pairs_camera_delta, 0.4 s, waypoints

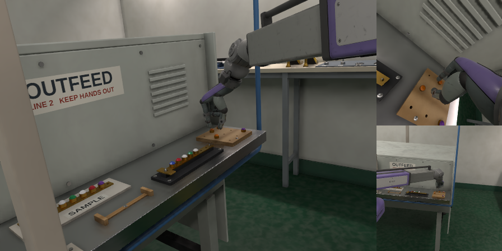R 81 -3 883, 13 96 24, -77 -6 63, 7, tips 15 29 122, 15 66 123, 6 36 86, -8 31 78, -18 32 70. Base. Camera 294, -9 -96 -28

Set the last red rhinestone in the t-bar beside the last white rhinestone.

position x=+18 y=-11 z=+59 rotation rx=+0.4 ry=+0.1 rz=+0.0 grip=+1 thumb thumb_x=+0 thumb_y=+0 thumb_z=+0 index index_x=+0 index_y=+1 index_z=+0 middle middle_x=+0 middle_y=+0 middle_z=-1 ring ring_x=+0 ring_y=+0 ring_z=+0 little little_x=+0 little_y=+0 little_z=+0 | base forward=+0 left=+0 turn_left=+0.0
